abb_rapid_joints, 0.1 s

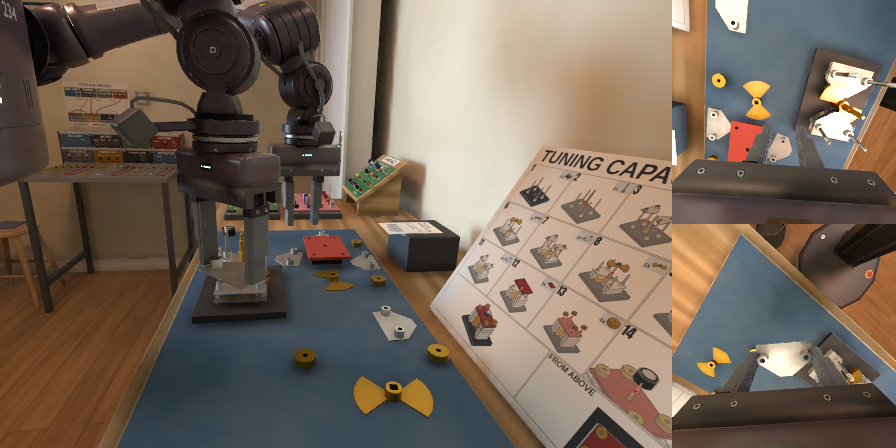R joints 122 45 -117 127 -74 15 -48, 383 -169 988, 0 0 -100, -60 80 0, 69. L joints 113 11 -116 87 -70 24 76, 504 26 979, -1 0 -100, -100 -2 1, 32. Torso joints 731. Base. Camera 380 -562 1148, 29 91 -29, 96 -29 4
T_ROB_R: MoveAbsJ [121.9,44.7,-117.3,126.7,-73.7,15.2,-48.2], vmax, fine, tool0;
T_ROB_R: g_MoveTo 69.1;
T_ROB_L: MoveAbsJ [113.0,11.0,-115.9,87.1,-69.8,24.0,76.4], vmax, fine, tool0;
T_ROB_L: g_MoveTo 31.7;
Set_torso [731.0];
Set_base [0.0,0.0,0.0];

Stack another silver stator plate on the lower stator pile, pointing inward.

T_ROB_R: MoveAbsJ [120.6,35.1,-115.3,123.1,-70.9,16.9,-60.3], vmax, fine, tool0;
T_ROB_R: g_MoveTo 65.0;
T_ROB_L: MoveAbsJ [109.3,4.9,-119.8,74.2,-67.8,25.9,74.1], vmax, fine, tool0;
Set_base [0.1,-0.1,0.0];
